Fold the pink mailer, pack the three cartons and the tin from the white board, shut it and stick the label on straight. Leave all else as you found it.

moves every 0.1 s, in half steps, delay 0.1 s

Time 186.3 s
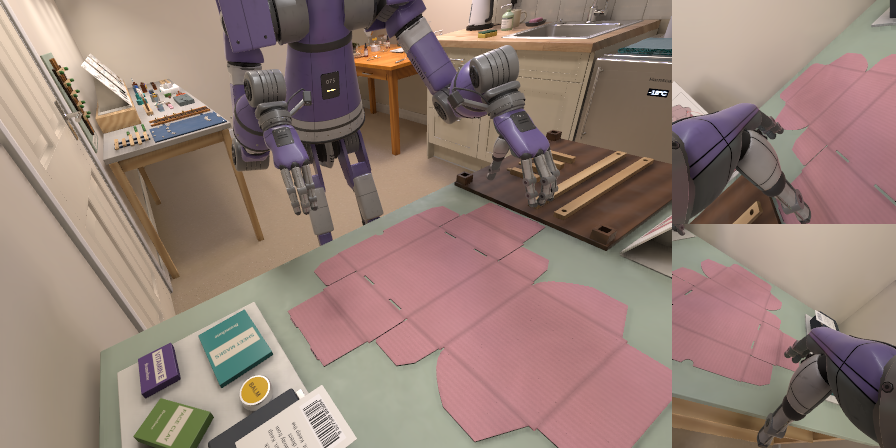C533 R472583406500600500531500405096t515488623i521606624m504606625r487607622e429583473 L574589396500600500469500595096t515512623i521394624m504394625r487393622e572572487

hold
B499498501
B497492505
B493485510
B490478514
B488472517
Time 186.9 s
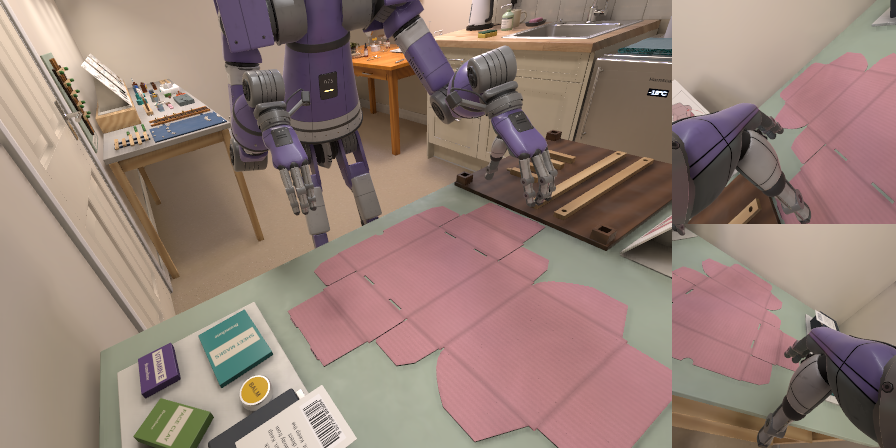C533 R471583406500600500533500405096t515488623i521606624m504606625r487607622e427583473 L573590398500600500468500595096t515512623i521394624m504394625r487393622e569572489

B486468519
B485466521
B486466521
B487468520
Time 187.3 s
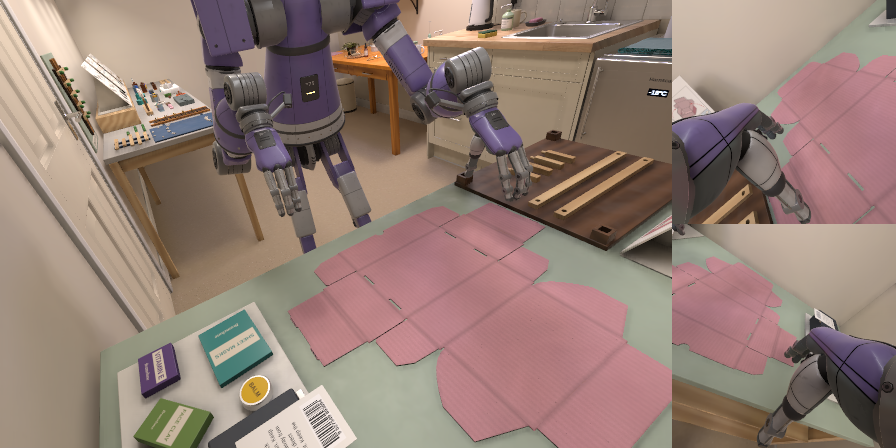C533 R462583406500600500538500407096t515488623i521606624m504606625r487607622e415583471 L564589404500600500463500593096t515512623i521394624m504394625r487393622e556572495

B488472518
B490477514
B493484510
B497492505
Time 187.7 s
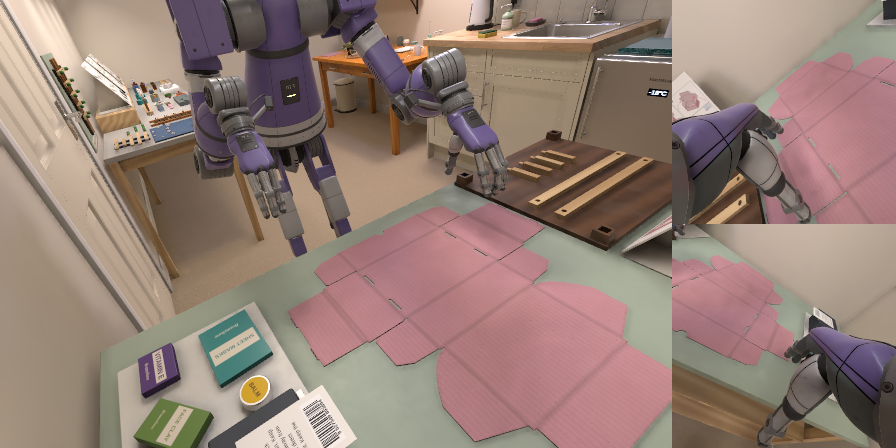C533 R454583406500600500543500410096t515488623i521606624m504606625r487607622e404583468 L556589409500600500458500591096t515512623i521394624m504394625r487393622e544572499

hold
hold
hold
hold
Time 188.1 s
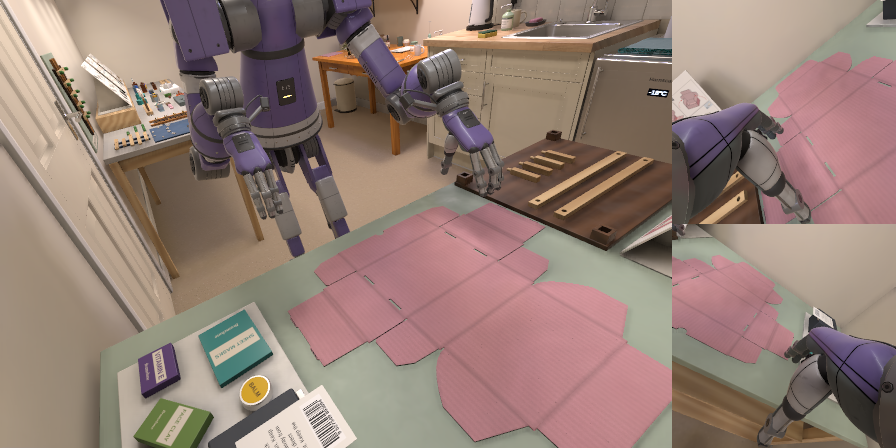C533 R453583406500600500543500410096t515488623i521606624m504606625r487607622e402583467 L555590410500600500457500590096t515512623i521394624m504394625r487393622e542572500

hold
hold
hold
R522512465500498500500t500503501i500497501m500497500r500497500 L522512491501498502500t500497501i500503501m500503500r500503500
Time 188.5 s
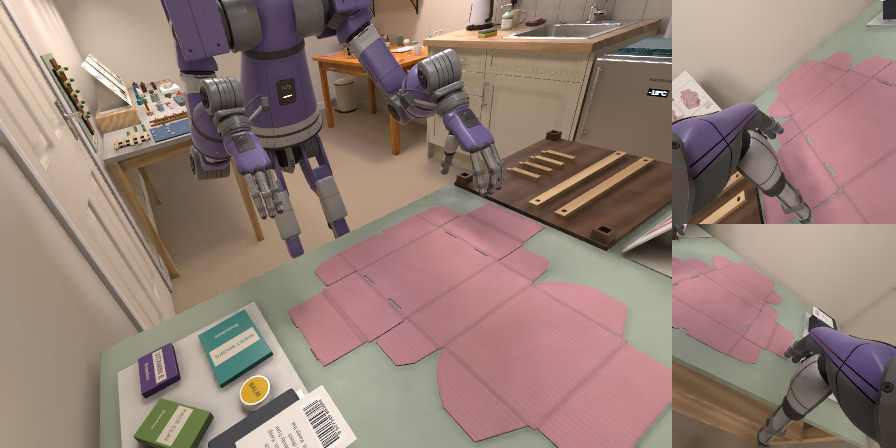C533 R453583406500600500543500410096t515488623i521606624m504606625r487607622e402583467 L555589410500600500457500590096t515512623i521394624m504394625r487393622e542572500

R544524428503498501500t500508501i500492501m500491500r500491500 L542524481503496501500t500492501i500508501m500509500r500509500
R555530408503496501500t500512501i500489501m500488500r500488500 L554530473503494501500t500488501i500511501m500512500r500512500
R556530410503496501500t500512500i500488500m500488500r500488500e529484429 L554530473503494503500t500488500i500512500m500512500r500512500
R553528413t500511500i500489500m500488500r500488500e520476427 L551526477503496503500t500489500i500511500m500512500r500512500
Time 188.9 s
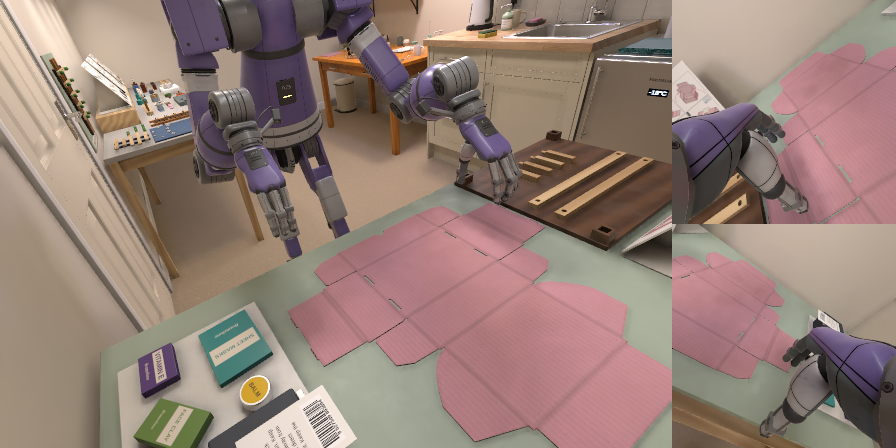C533 R462588392499600502545502411083t515498624i521595626m504596625r488596622e408582458 L564594406499600502454498589083t515502625i521405626m504404625r488404622e543570497

R552528411500498500500t500504500i500498500m500498500r500494500 L552526479503496501500t500496500i500502500m500502500r500506500
R553530409500496500500t500515500i500492500m500495500r500495500 L553528476502496499500t500485500i500508500m500505500r500505500
R558530409502496499500t500503500i500497500 L551530477503494501500t500497500i500503500
R557530412502496499500t500510500i500495500e536460429 L545526479t500490500i500505500
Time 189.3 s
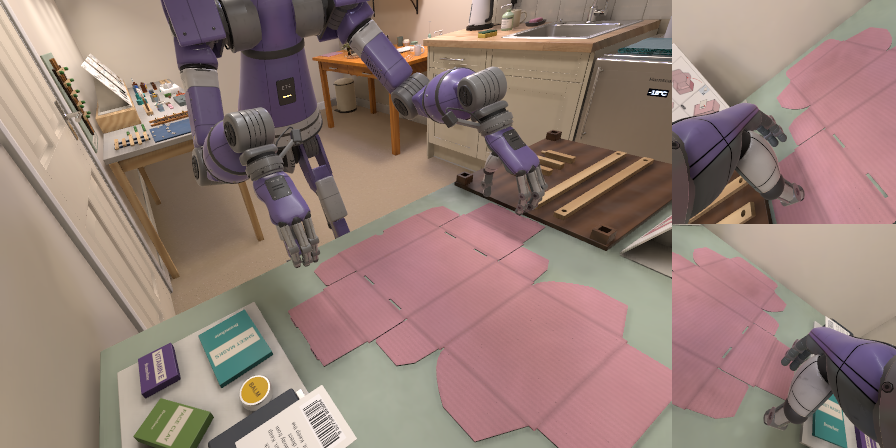C533 R473594373498600504547504412062t515510625i521586626m504588625r488587622e415577444 L575600401498600505452495587062t515490625i521414626m504412625r488413622e545566491

R554530411500496500500t500496500i500501500e536454429 L538524482501496502500t500504500i500499500
R551528410500496500500e538446430 L527524487
R557528412500496500500i500501500e547436431 L518522491500498500500i500499500
R549528424500498500500e542434439 L509520496
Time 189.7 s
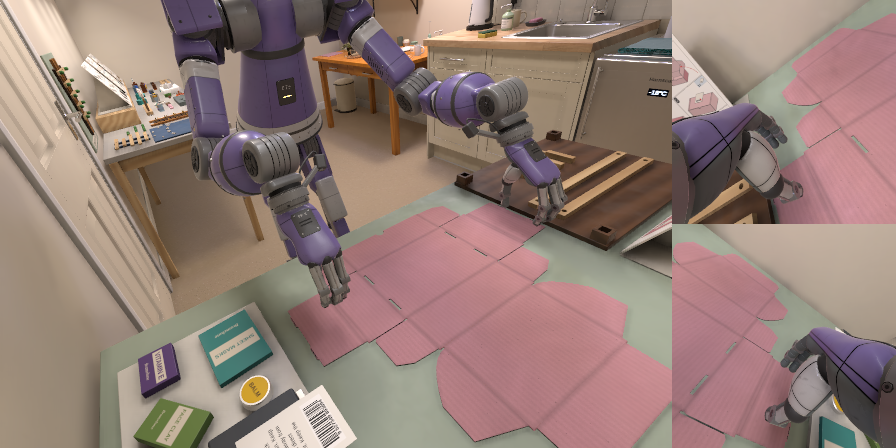C533 R484600355497600506550507414061t515509625i521585626m504586625r488586622e424567429 L582605398496600506449493586062t515491625i521414626m504414625r488414622e546562486

R539528436500498500500e544440454 L504518498
R522528459 L503518501
R512528478 L500520500
R505528491 L500518500
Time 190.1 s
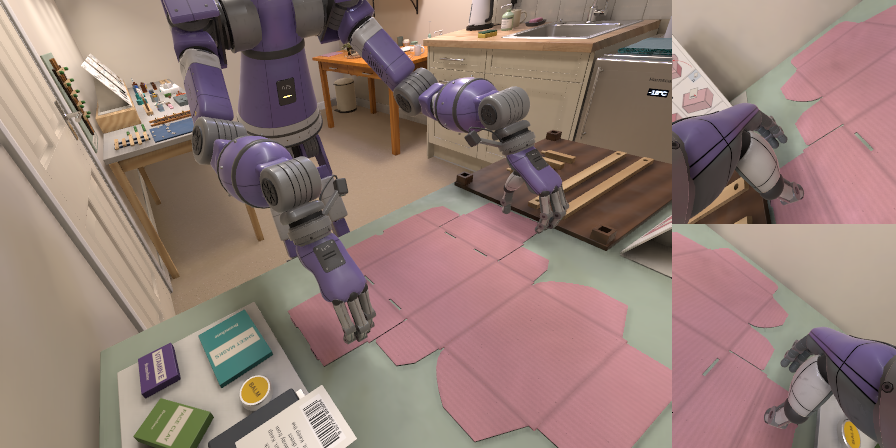C533 R491607344496600507551508414063t515508625i521586626m504586625r488586622e433555419 L583609397496600506449493586063t515492625i521414626m504414625r488414622e546562485

R503530497 L498518501
R500530500 L500518500
R501526502 L500518500
R500518500
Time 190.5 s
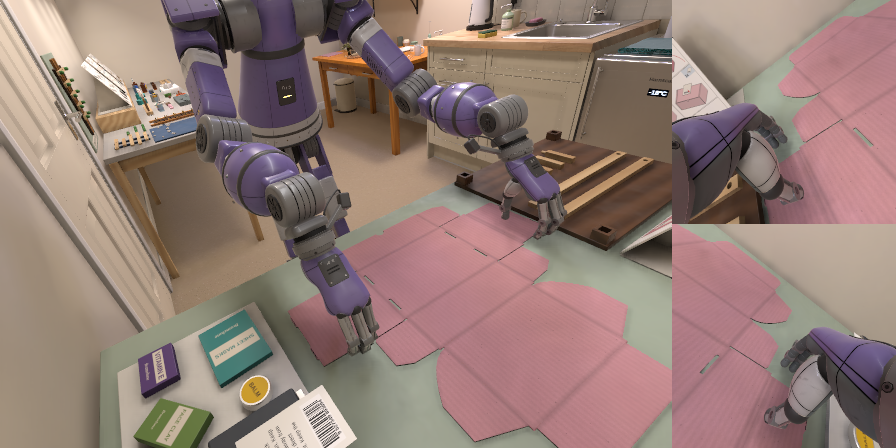C533 R491612343496600506551507414063t515508625i521586626m504586625r488586622e435554419 L583613397496600506449493586063t515492625i521414626m504414625r488414622e545563485

hold
L500500500
hold
R500502500 L500502500
R499510503 L499512503
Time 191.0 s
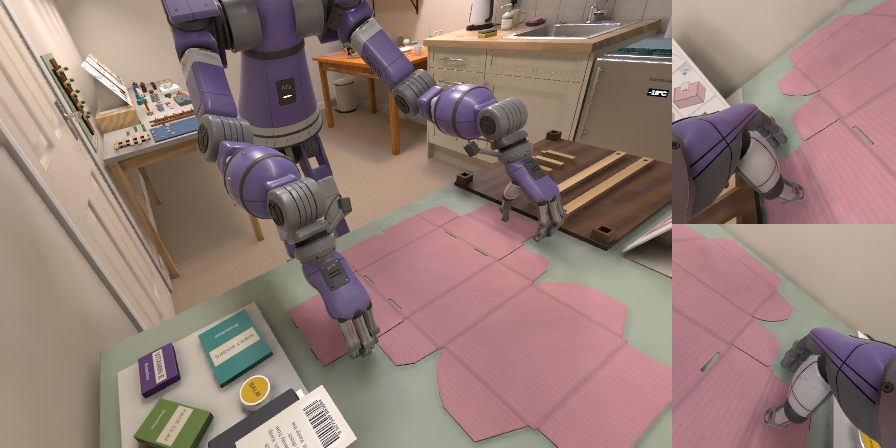C533 R492614343496600506551507414063t515508625i521586626m504586625r488586622e436555419 L583614397496600506449493586063t515492625i521414626m504414625r488414622e545563485

R500520504 L499522503
R498528505 L499526503
R500526504 L499524503
R498520505 L500520504
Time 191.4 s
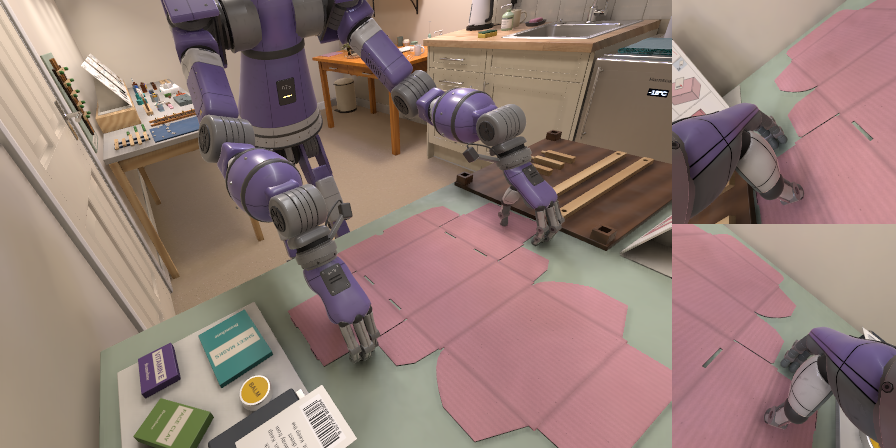C533 R492617343497600505551506414062t515508625i521585625m504585625r488586622e436555420 L583617397496600505449494586062t515492625i521415626m504415625r488414622e544563485

R498520505
hold
hold
R495512509 L497510508i500499500
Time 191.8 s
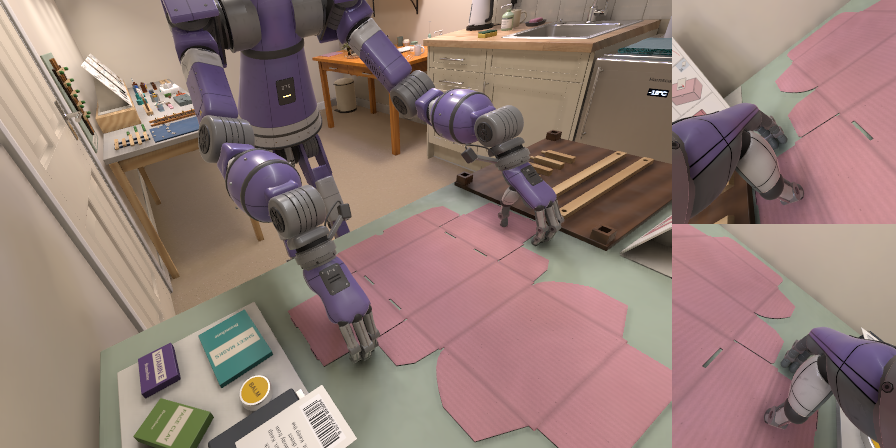C533 R492617343498600504551504414062t515508625i521585625m504585625r488586622e436555420 L583617398497600503449496586062t515492625i521415625m504415625r488414622e544564485

R491504515i501502500 L491502515
R482504529 L484500528m500501501
R473504544i501499500 L476502542
R468504554i500498500m500498501 L470502553m500502501
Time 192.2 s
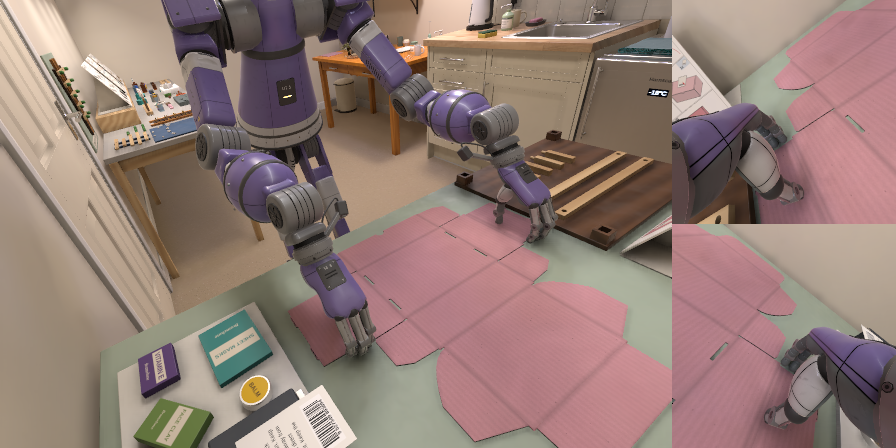C533 R489617347497600504551505414064t515508625i521588625m504587625r488586622e432559422 L581617401497600505449494586064t515492625i521414625m504413625r488414622e544566489

R465504558 L468502559i500501500
R464504560m500497501 L466504559m500502500
R462504561i500498500 L467504561m500503500
R464504560 L464504560i500501500
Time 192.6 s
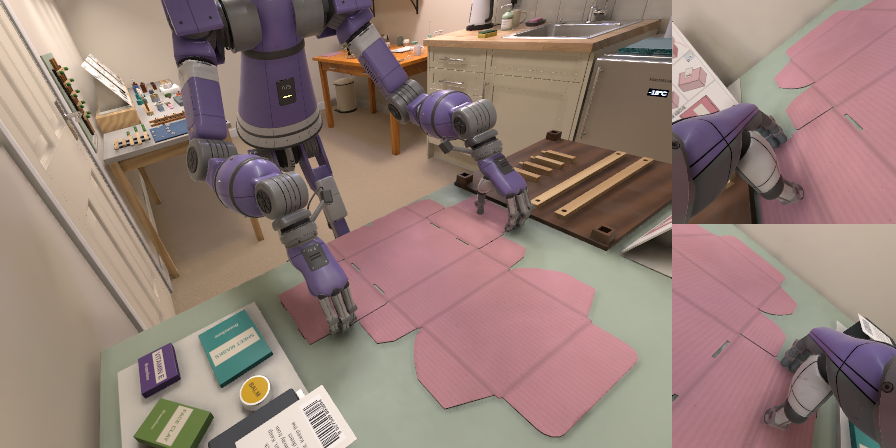C533 R483617359497600505551506414063t515508625i521586625m504586626r488586622e421568430 L574617413497600505449494586063t515492625i521414625m504413626r488414622e542572502

R464506560m500498500 L465504562
R464506560i499500500 L467502561
R462506561m500498499 L464502560
R465504558 L467502557
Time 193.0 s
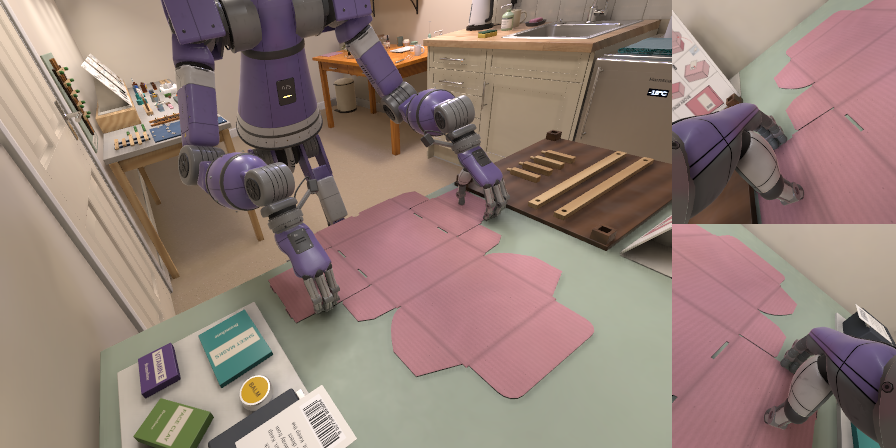C533 R476617371497600505551506414062t515508625i521585625m504586626r488586622e410574438 L567617425497600505449494586062t515492625i521414625m504415626r488414622e540576515

R468504554 L470502553m500501499
R473504544e462504524 L475502545
R479504533 L481502532
R485504521i501499500 L487502521
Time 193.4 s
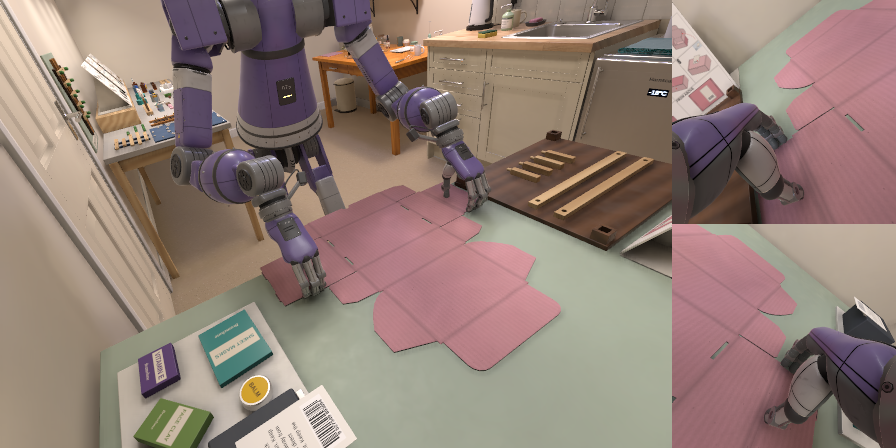C533 R470617380497600505551506414062t515508625i521586625m504584625r488586622e401577445 L561617435496600505449494586062t515492625i521415625m504415625r488414622e537577526

R493502514m501500500 L493502514m500499500
R498498505 L498496505
R502490499m500501501 L503490497m500499501
R505482491 L506480489
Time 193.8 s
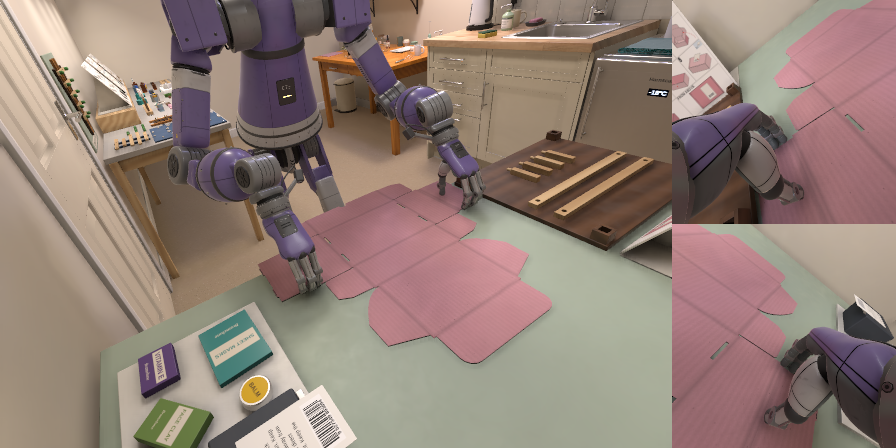C533 R468617383496600506551507414062t515508625i521586625m505585625r488586622e399577447 L560617437496600506449493586062t515492625i521415625m504415625r488414622e536577529

R506476489m499501500 L508476488
R505484491 L505484491
hold
hold
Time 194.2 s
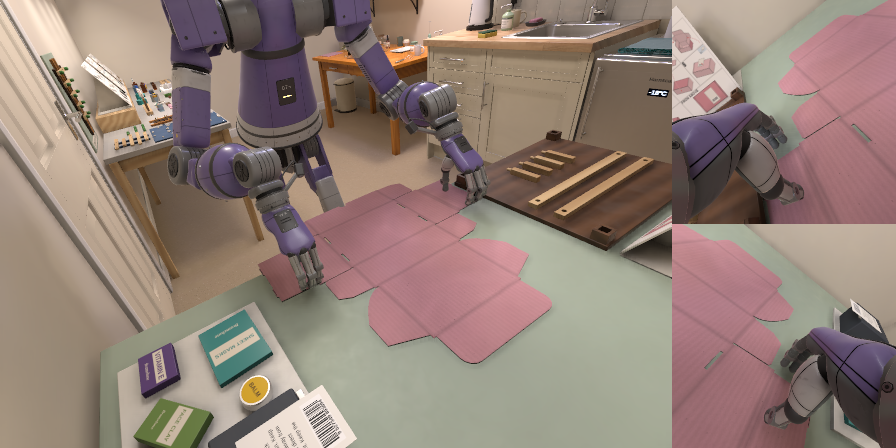C533 R469613381496600506551507414062t515508625i521585625m504586625r488586622e400576445 L561613435496600506449493586063t515492625i521415625m504414626r488414622e538577527

hold
R493462514t500494500i500506500m500506500r500506500 L500460500500498500500t500506500i500494500m500494500r500494500
R487430527498498501500t500489500i500512500m500511500r500511500 L501424497502496504500t500511500i500488500m500489500r500489500
R491436536494490500500t500485500i500516500m500516500r500513500 L506430493502488510500t500515500i500484500m500484500r500488500
R500464541490480502500t500485498i499512500m500515500r500511500 L511460489501480519500t500515498i500488499m500485499r500489500
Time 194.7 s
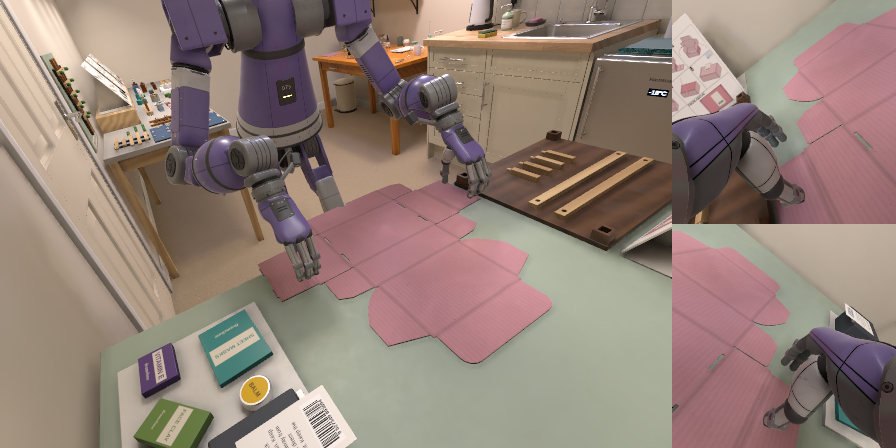C533 R468606384496600505551506414073t515503625i522591625m504591625r488592622e398575444 L561605435495600506448493585074t515497625i521409626m504409626r488408622e540576525

R509486542484474504500r500508500 L515482485501474523500i500494499r500492500
R512498540483470505500i500504499r500507500 L517490482502472525500i500497499r500493500
R515504541482468503500 L517494482502470525500r500495500
R515504541482468503500 L517494482500470526500
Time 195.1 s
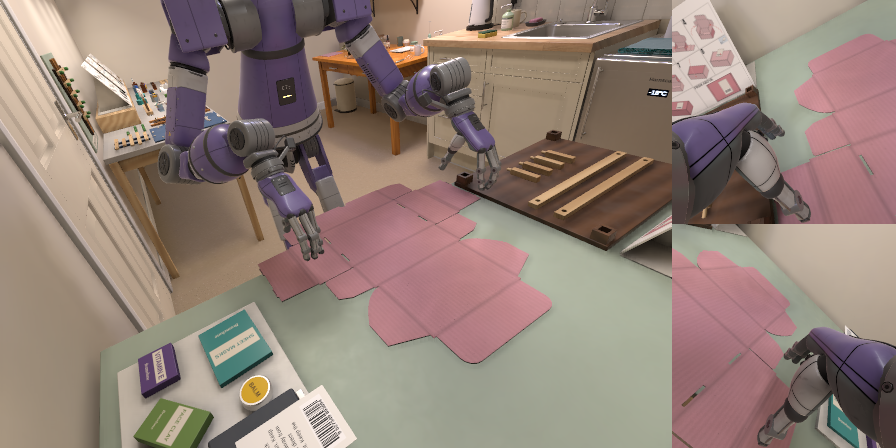C533 R469601392494600494565499424096t515489623i521603625m504606625r487604622e393575447 L563599432479598505436483575096t515511623i521399626m504394625r487396622e541575516

R515504541482468503500 L517494484500470526500
R512504540482468503500 L517494484502470525500
R512504540482468503500 L515494483502470525500
R513506542480468504500 L515494483500470526500
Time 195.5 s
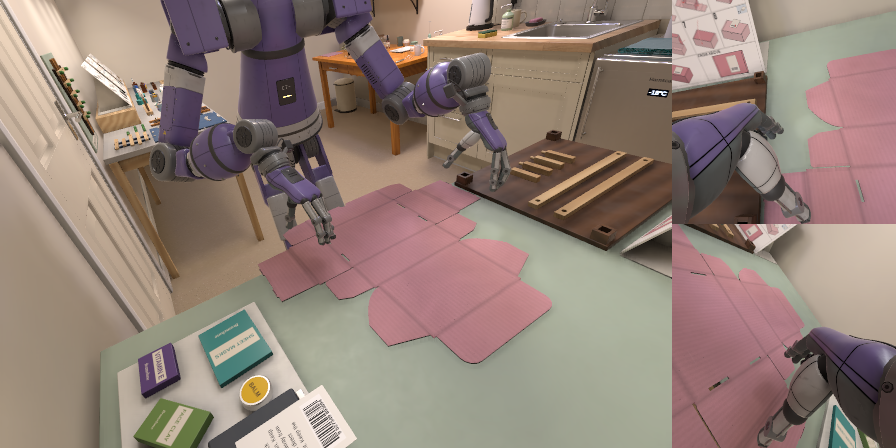C533 R472602400495598479581492442096t515488623i521606624m504606625r487607622e387574450 L566598428460592498426469560096t515512623i521395624m504394625r487393622e540575508

R515506541480470504500 L515496485500470526500
R513506542482468503500 L515496485502470525500
R512504540482468503500 L514496486502470525500
R512506538482468503500 L514494486502470525500
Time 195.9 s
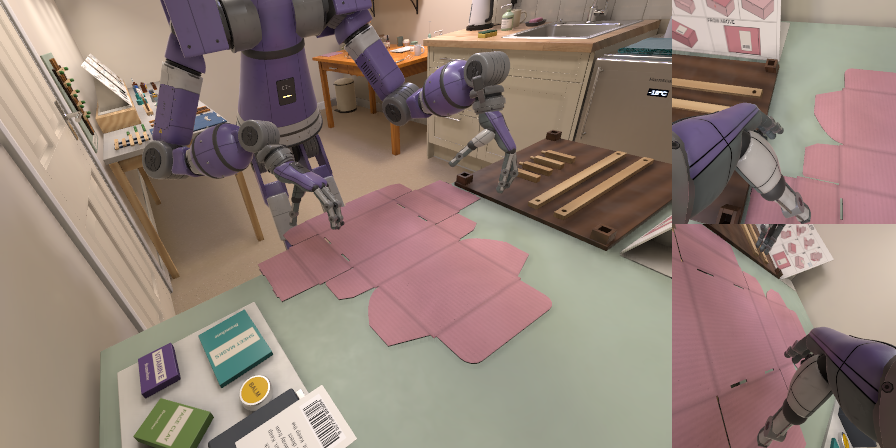C533 R475602408499593464592487464096t515488623i521606624m504606625r487607622e382573453 L568596425445582488422454542096t515512623i521395624m504394625r487393622e540573501

R512504540482468503500 L514494486502470525500
R512504540482470503500 L515494485499472524500
R512506540480470504500 L514496486500470526500
R512506540481468506500 L514496486502470525500
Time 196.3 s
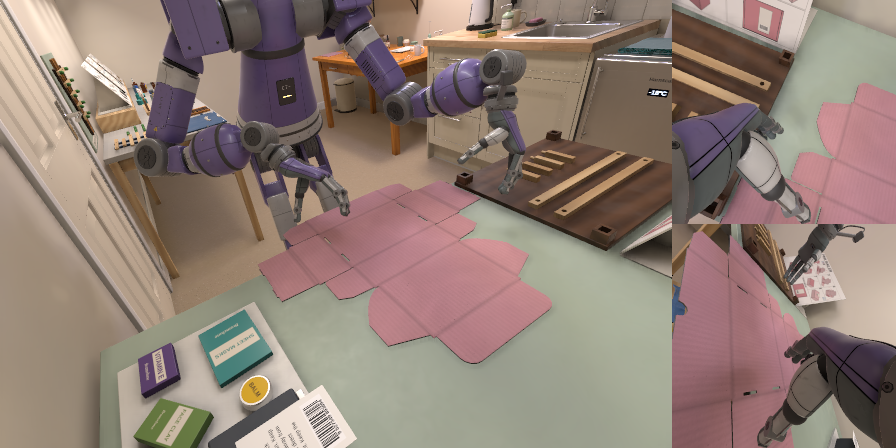C533 R478603416506587452598487488096t515488623i521606624m504606625r487607622e378571454 L571594421434571475425439525096t515512623i521395624m504394625r487393622e540571495

R512506540483468505500 L514496486502470525500
R512506538482468503500 L511496485502470525500
R510506539482468503500 L511496485501470523500
R512504538482470503500 L512496486501472523500
